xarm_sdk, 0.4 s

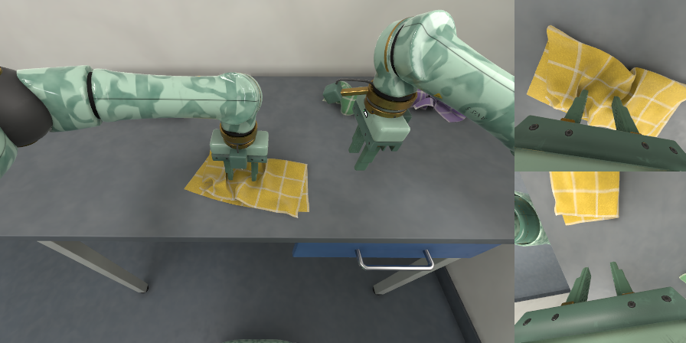R 473 -205 970, 0 0 -100, 100 0 0, 36. L 490 34 886, 1 0 -100, -5 -100 -1, 44. Base. Head 0 52. Camera 160 0 1321, 61 0 -79, 0 -100 0
right.set_servo_cartesian([472.9, -204.8, 969.7, 179.9, 0.0, 90.0])
right.set_gripper_position(281)
left.set_servo_cartesian([490.1, 34.1, 885.7, -179.7, -0.4, -3.0])
left.set_gripper_position(340)
base.move(0.0, 0.0, 0.0)
head.move(-0.1, 52.0)

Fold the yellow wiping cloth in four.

right.set_servo_cartesian([465.2, -189.1, 967.7, 180.0, -0.2, 107.4])
left.set_servo_cartesian([462.7, 92.5, 927.8, -179.8, 0.0, -3.0])
left.set_gripper_position(327)
base.move(0.1, 0.0, 0.0)
head.move(0.0, 52.0)
